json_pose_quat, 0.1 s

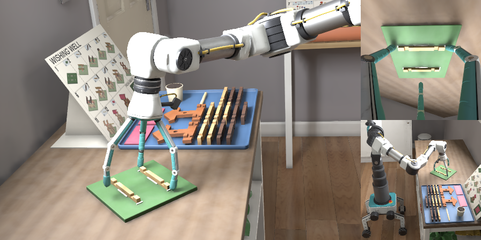R 639 -114 833, 16 16 -97, -27 96 11, 154, tips 0 -84 199, 72 42 199, -72 42 199. Base. Camera 310 850 1383, 21 -90 -38, -98 -18 -10
{"arm": {"position": [0.639, -0.114, 0.833], "rotation": [0.090, -0.129, 0.985, 0.068], "gripper": 0.154, "thumb": [0.000, -0.084, 0.199], "index": [0.072, 0.042, 0.199], "middle": [-0.072, 0.042, 0.199]}, "base": [0.000, 0.000, 0.000]}

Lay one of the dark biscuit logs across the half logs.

{"arm": {"position": [0.637, -0.119, 0.846], "rotation": [0.090, -0.125, 0.986, 0.068]}}
